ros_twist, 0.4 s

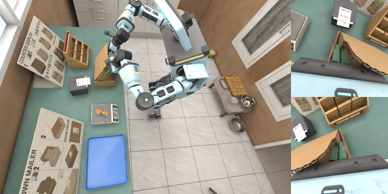R 594 -94 154, 58 -2 -82, -14 -99 -8, 3. L 593 99 153, 57 2 -82, 15 -98 8, 3. Base. Camera 553 722 987, -22 -44 -87, -97 13 18

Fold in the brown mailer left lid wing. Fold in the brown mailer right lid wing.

right_twist: {linear: {x: -0.043, y: -0.003, z: -0.060}, angular: {x: -0.05, y: -0.67, z: 0.06}}
right_gripper: {position: 0.003}
left_twist: {linear: {x: -0.042, y: 0.002, z: -0.061}, angular: {x: 0.05, y: -0.67, z: -0.07}}
left_gripper: {position: 0.004}
cmd_vel: {linear: {x: 0.000, y: 0.000}, angular: {z: 0.000}}
